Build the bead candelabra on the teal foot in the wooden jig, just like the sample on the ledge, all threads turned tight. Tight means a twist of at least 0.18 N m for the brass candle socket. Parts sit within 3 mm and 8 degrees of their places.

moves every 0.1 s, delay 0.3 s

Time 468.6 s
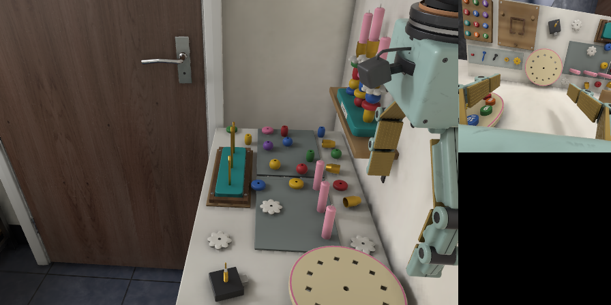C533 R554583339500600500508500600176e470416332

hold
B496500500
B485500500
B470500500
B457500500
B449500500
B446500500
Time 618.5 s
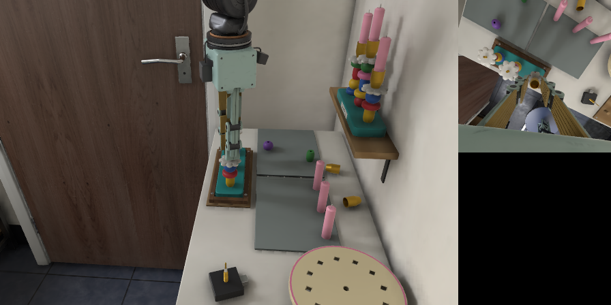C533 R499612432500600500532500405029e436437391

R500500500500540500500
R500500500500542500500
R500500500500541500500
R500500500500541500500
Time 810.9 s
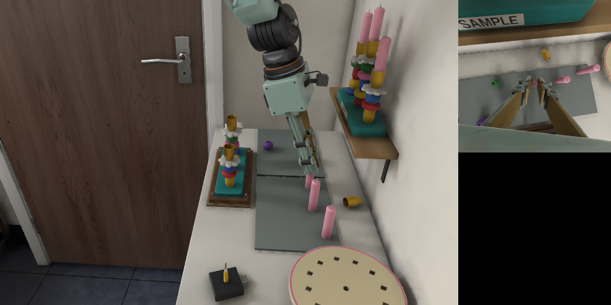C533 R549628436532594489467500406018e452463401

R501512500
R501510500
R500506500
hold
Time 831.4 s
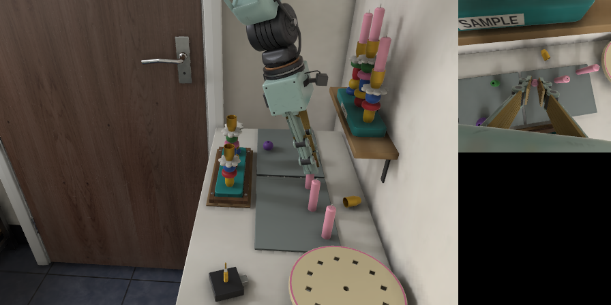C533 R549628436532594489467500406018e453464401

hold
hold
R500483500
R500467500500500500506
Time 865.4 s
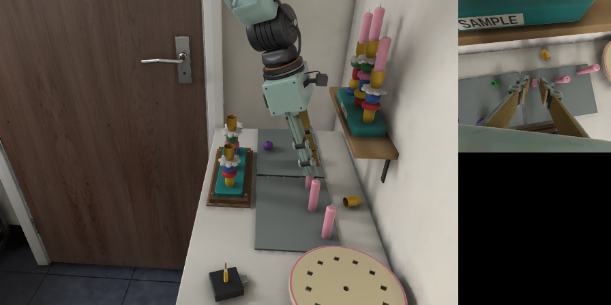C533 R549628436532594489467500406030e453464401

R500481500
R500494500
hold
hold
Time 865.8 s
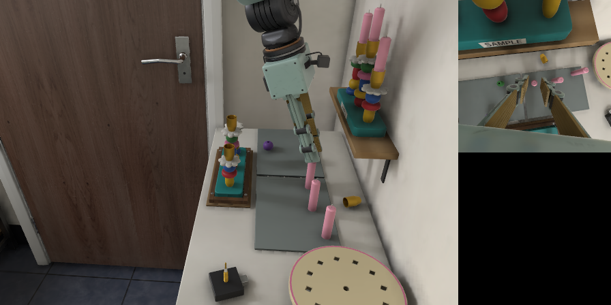C533 R549616436532594489467500406036e449457399

hold
hold
hold
R501515500
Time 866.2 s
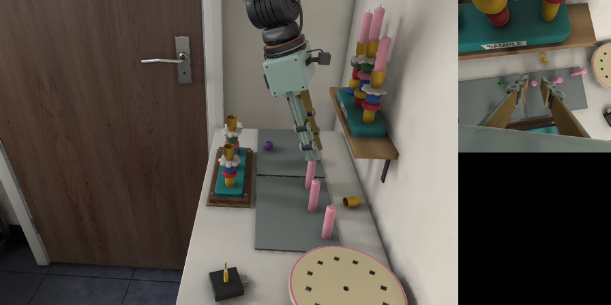C533 R549616436532594489467500406036e449456399

R501529500
R501532500
R499522500
R500510500
hold
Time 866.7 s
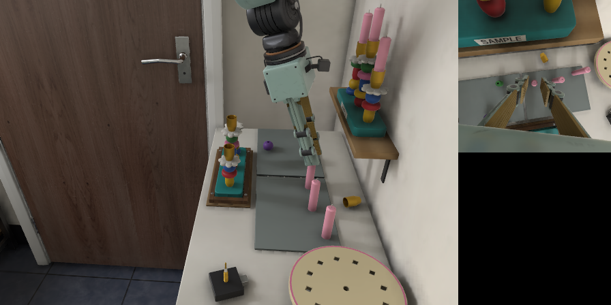C533 R549625436532594488466500406036e452462401

hold
R499500500500500500478
hold
R500500500
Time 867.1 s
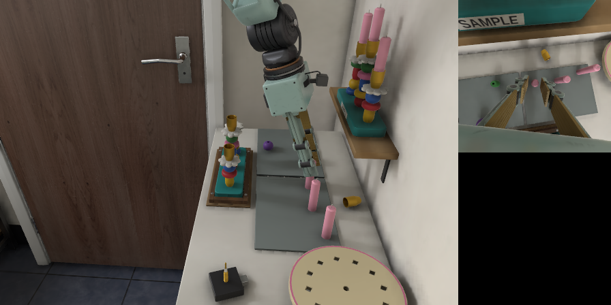C533 R549628436532594489467500406036e453464401

hold
hold
hold
R500500500500500500493
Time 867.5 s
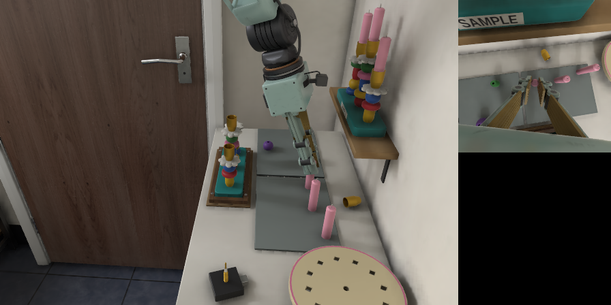C533 R549628436532594489467500406018e453464401

R500500500500500500504
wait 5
R500491500
R500484500
R499490500
R500504500
R501511500
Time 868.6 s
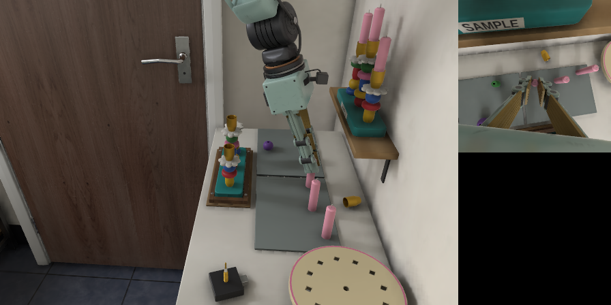C533 R549624436533594489467500406018e452462401

R500510500
R500506500
hold
hold
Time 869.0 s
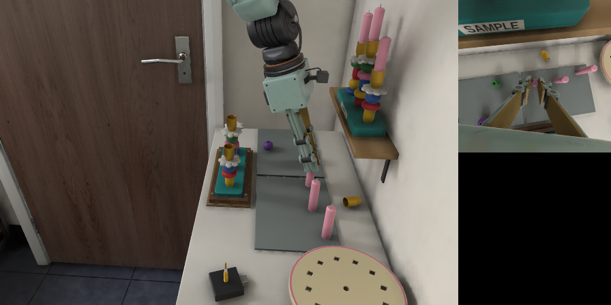C533 R549628436532594488467500406018e452463401

hold
R500501500500500500511
hold
hold
hold
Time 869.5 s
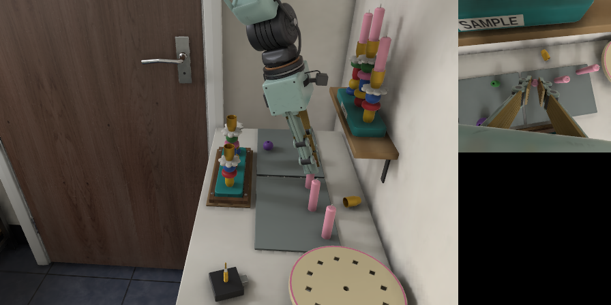C533 R549628436532594489467500406018e453464401

hold
hold
R500483500
R500468500500500500506
R499466500
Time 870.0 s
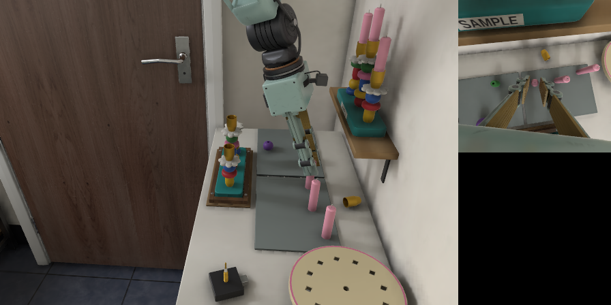C533 R549628436532594489467500406030e453464401

R500480500
R500493500
hold
hold
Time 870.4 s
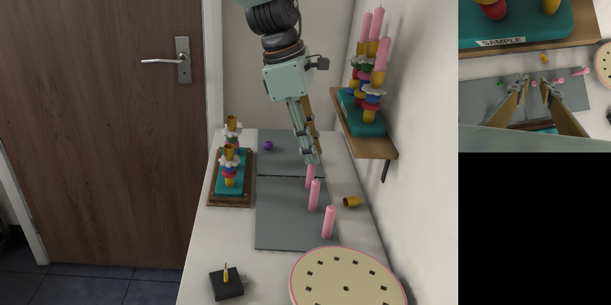C533 R549617436533594489467501406036e449456399

hold
hold
hold
R500515500
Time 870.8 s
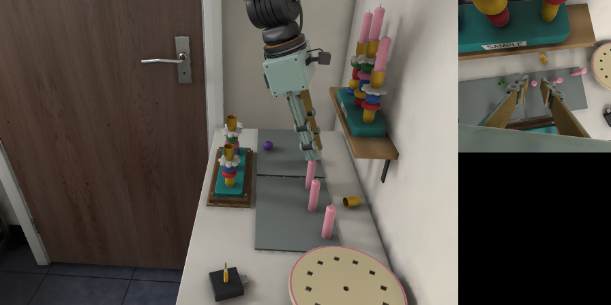C533 R549616436532594489467500406036e449456399

R500530500
R501533500
R500522500
R500509500
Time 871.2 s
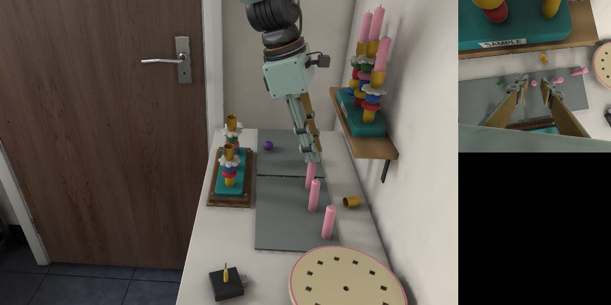C533 R549622436532594489467500406036e451460400

R500504500
hold
R500500500500500500478
hold
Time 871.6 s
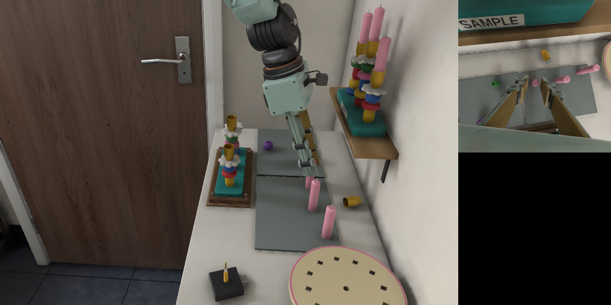C533 R549628436532594488467500406036e453464401

hold
hold
hold
hold
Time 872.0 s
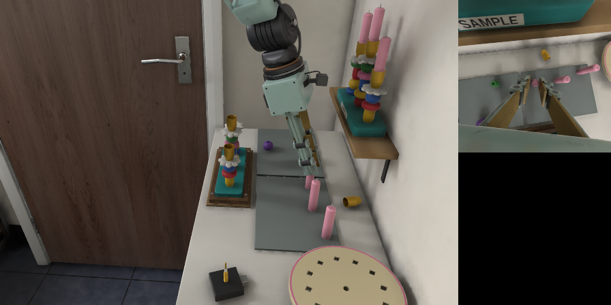C533 R549628436532594488467500406019e453464401

R500500500500500500493
R500500500500500500504
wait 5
R500491500
R500484500
R499490500
R500504500
R501511500
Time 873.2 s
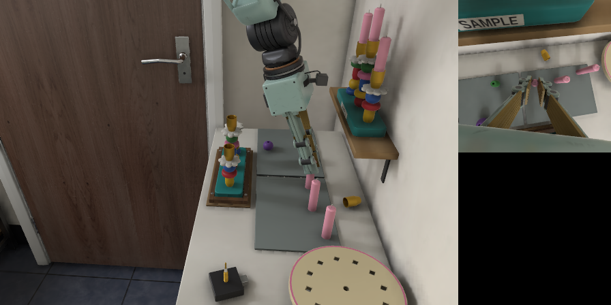C533 R550626436533594489467500406018e452462401

R500510500
hold
R500503500
hold
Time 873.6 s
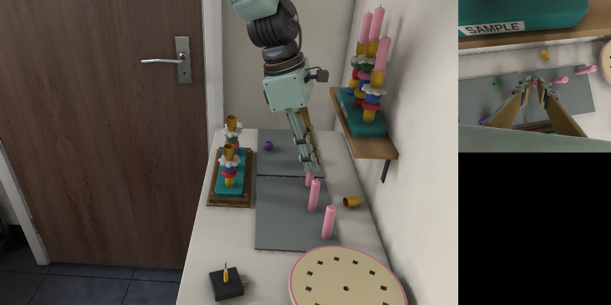C533 R549627436532594488467500406018e452463401

hold
R500500500500500500511
hold
hold
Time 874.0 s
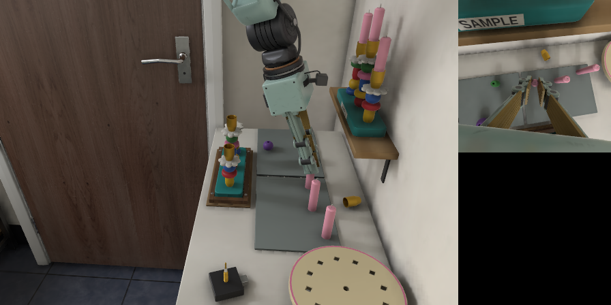C533 R549628436532594488467500406018e453464401

hold
hold
hold
R500483500
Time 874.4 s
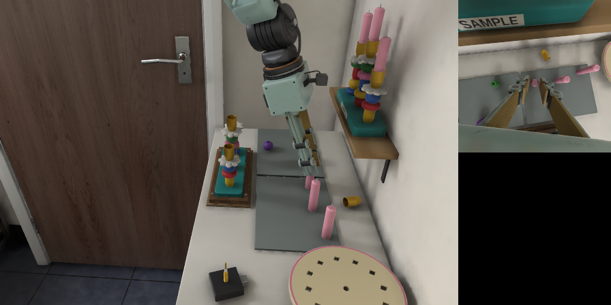C533 R549628436532594489467500406030e453464401

R500468500500500500506
R499467500
R500481500500500501500
R500493499
hold
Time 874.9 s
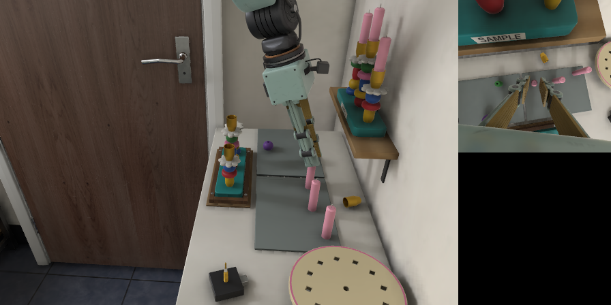C533 R549618436533594489467501406030e449457399

hold
hold
hold
hold
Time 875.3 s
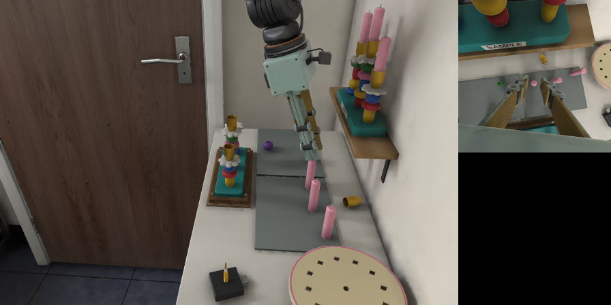C533 R549616436532594489467500406036e449456399

R500515501
R500530501
R501533501
R500522500
R500509500
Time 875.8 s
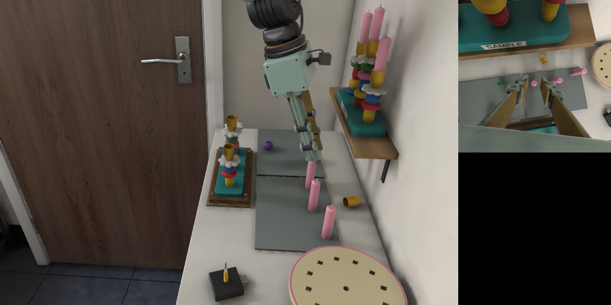C533 R549622436532594489467500406036e451460400

hold
hold
R499500500500500500478
hold
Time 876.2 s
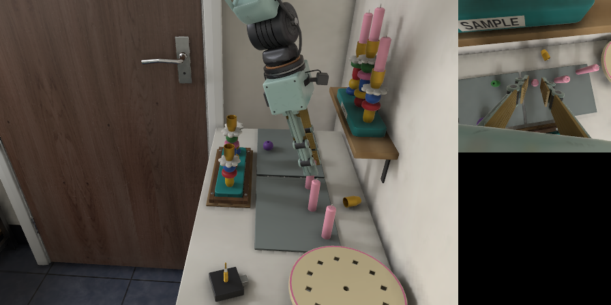C533 R549628436532594488467500406036e453464401

hold
hold
hold
hold
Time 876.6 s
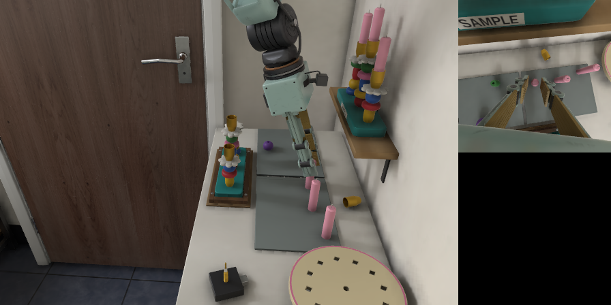C533 R549628436532594488467500406031e453464401

hold
R500500500500500500493
R500500500500500500504
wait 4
R500491500
R500484500
R499490500
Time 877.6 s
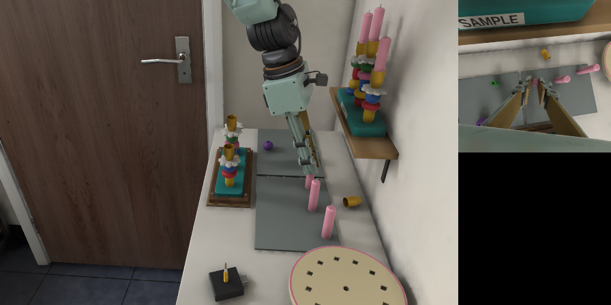C533 R549628436532594488467500406018e453464401

R500504500
R501511500
R500510500
R500506500
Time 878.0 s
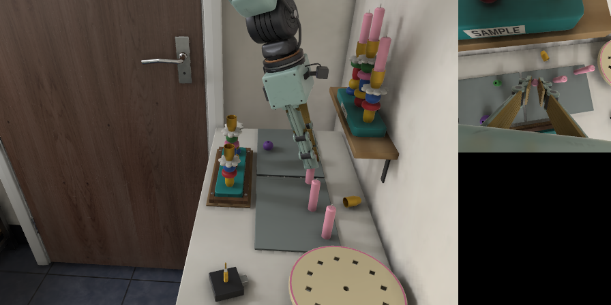C533 R549625436532594488467500406018e452462401

R500503500
hold
hold
R500500500500500500511
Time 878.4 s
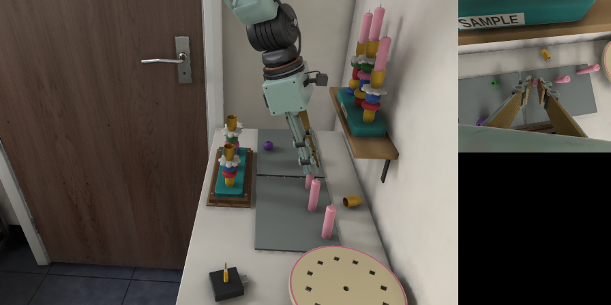C533 R549628436532594488467500406018e453464401

hold
hold
hold
hold
hold
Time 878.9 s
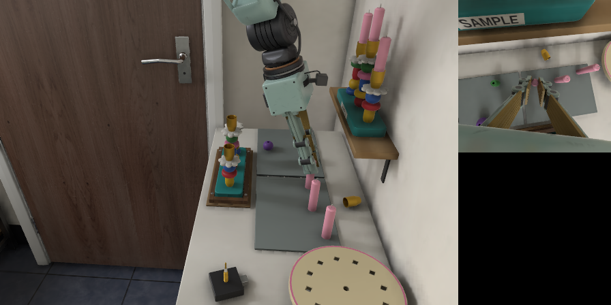C533 R549628436532594488467500406030e453464401

R500483500
R500468500500500500506
R499466499
R501480500
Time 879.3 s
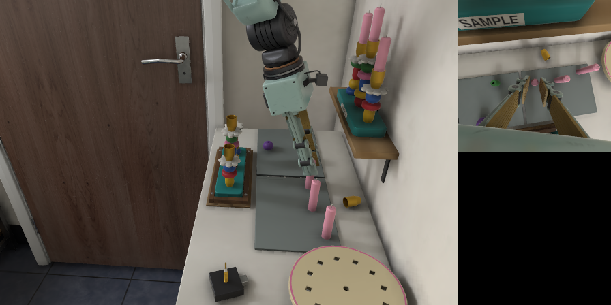C533 R549624436532594488467500406030e452462401

R501493500
hold
R500500500
hold
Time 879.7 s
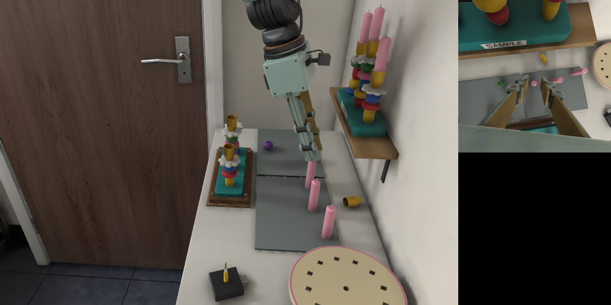C533 R549616436532594489467500406036e449456399

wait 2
R500516500
R501530500
R501533500
R500522500
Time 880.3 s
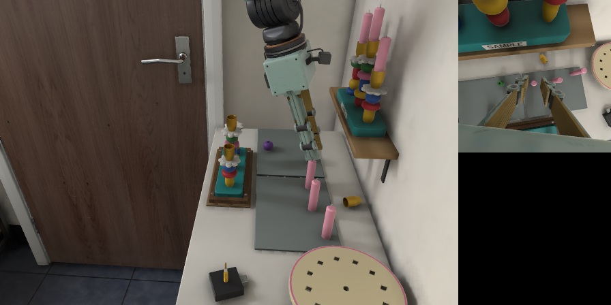C533 R549616436532594489467500406036e449458399

R500510500
hold
hold
R499499500500500500478
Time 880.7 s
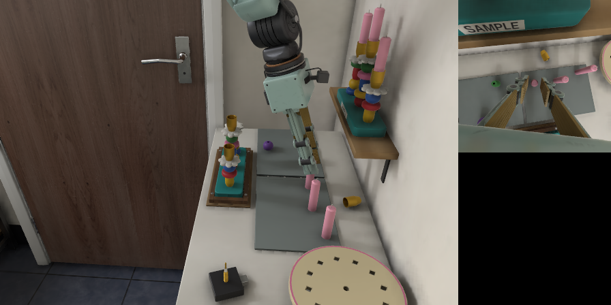C533 R550628436532594488467500406036e453464401

hold
hold
hold
hold
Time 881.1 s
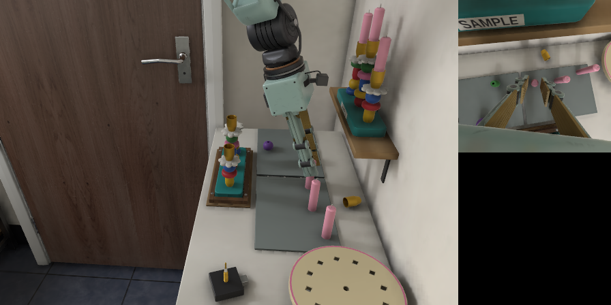C533 R549628436532594488467500406036e453464401

hold
hold
R500500500500500500493
R500500500500500500504
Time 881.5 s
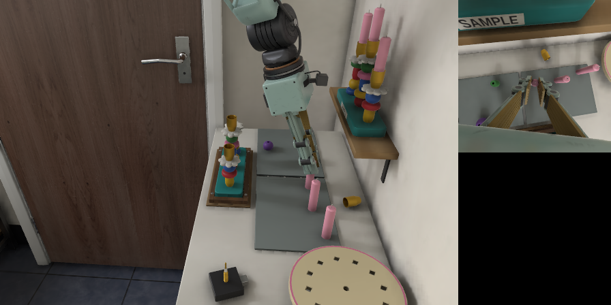C533 R549628436532594488467500406018e453464401

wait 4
R500491500
R500484500
R500490500
R501504500
R501512500500500500500
R500510500
